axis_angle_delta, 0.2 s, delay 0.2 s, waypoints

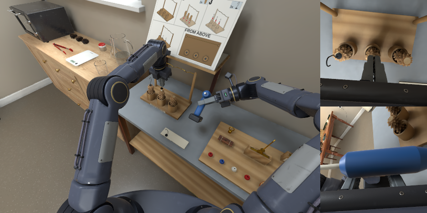R 520 -149 177, -2 87 -49, 60 -38 -70, 47. L 672 49 160, 17 -11 -98, -53 -85 0, 2. Base. Camera 53 6 650, 67 6 -74, 9 -100 0

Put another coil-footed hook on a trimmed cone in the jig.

right position: 0.0 0.1 0.0; rotation: 0.42 0.82 0.39 0.3; gripper: 4.5
left position: 0.0 0.0 -1.8; rotation: -0.06 0.25 -0.97 0.6; gripper: 0.0
base: 0.0 0.0 0.0
